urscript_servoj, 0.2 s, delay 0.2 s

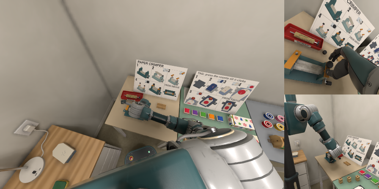R joints 12 27 -51 114 -11 -102 92, 414 -114 107, 1 0 -100, 72 -69 1, 34, tips 16 22 124, 24 71 125, 6 72 125, -10 40 59, -22 40 54. Torso joints 872. Base. Head -17 57. Camera 119 -23 779, 52 -15 -84, -29 -96 0
servoj([0.2090, 0.4800, -0.8870, 1.9812, -0.1953, -1.7792, 1.6070])
rq_move(164)
set_thumb([0.016, 0.022, 0.124])
set_index([0.024, 0.071, 0.125])
set_middle([0.006, 0.072, 0.125])
set_ring([-0.010, 0.040, 0.059])
set_little([-0.022, 0.040, 0.054])
set_torso([0.872])
set_base([0.000, 0.000, 0.0000])
set_head([-0.2935, 0.9995])

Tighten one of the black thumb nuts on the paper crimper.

servoj([0.2211, 0.6547, -0.9421, 2.0615, -0.0849, -1.4954, 1.3854])
set_thumb([0.015, 0.022, 0.124])
set_index([0.024, 0.072, 0.125])
set_middle([0.006, 0.073, 0.125])
set_ring([-0.010, 0.040, 0.064])
set_little([-0.021, 0.039, 0.059])
